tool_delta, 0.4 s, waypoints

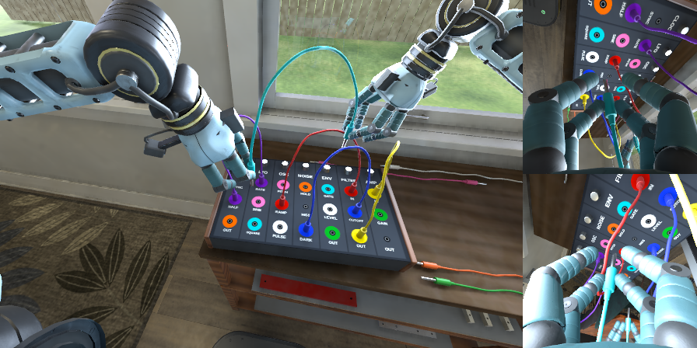R 205 275 373, -38 92 5, 28 17 -95, 23, tips 19 -19 131, 19 19 131, -19 13 134, -19 -12 134. L -40 276 256, 33 93 19, -15 -15 98, 23, tips 19 20 131, 19 -19 131, -19 -12 133, -19 12 134. Base. Camera 537, 0 75 67, 100 0 0

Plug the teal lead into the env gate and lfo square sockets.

R540520604500500500501t500499500i500501500m500482492r500516493 L539482604499500500501t500499500i500500500m500518493r500483493 B500500500
